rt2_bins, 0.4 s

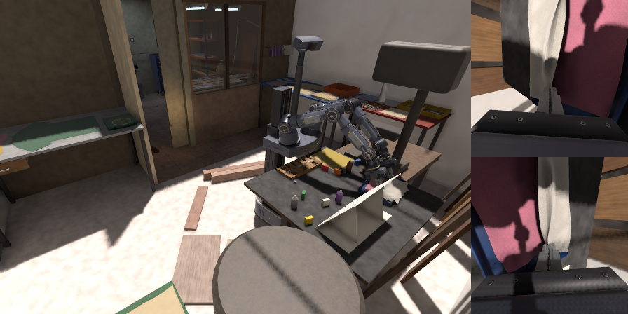R 734 -110 865, 57 0 -82, 82 1 57, 2. L 733 61 864, 57 0 -82, -82 -1 -57, 2. Base. Camera 989 -1538 1759, -64 58 -51, 67 74 0

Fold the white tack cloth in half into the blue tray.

0 94 127 113 128 139 128 255 93 128 113 129 141 128 243 128 128 128
